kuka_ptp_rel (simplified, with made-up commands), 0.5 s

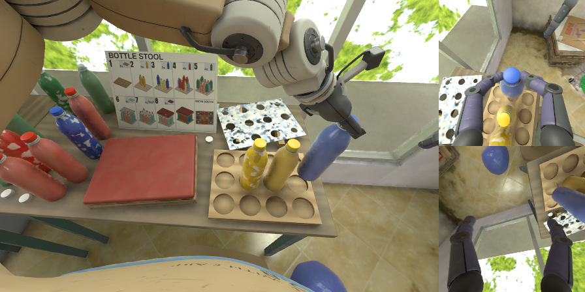R joints 159 54 -135 120 -84 29 70, 332 -405 1127, 14 -5 -99, 29 96 0, 126, tips 0 -74 146, 0 74 147. L joints 117 -9 -105 87 -29 -1 -142, 397 -208 1120, 27 -72 -64, -93 -36 1, 24, tips 0 21 146, 0 -20 146. Torso joints 527. Base. Head 9 53. Camera 93 9 1388, 59 10 -80, 16 -99 0

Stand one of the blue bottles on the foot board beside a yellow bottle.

R: PTP_REL {A1 0.04, A2 0.02, A3 0.01, A4 0.06, A5 -0.01, A6 0.01, A7 0.04}
L: PTP_REL {A1 -7.29, A2 -1.25, A3 -5.16, A4 0.51, A5 4.61, A6 -6.30, A7 -3.90}
L: GRIP(9.8)
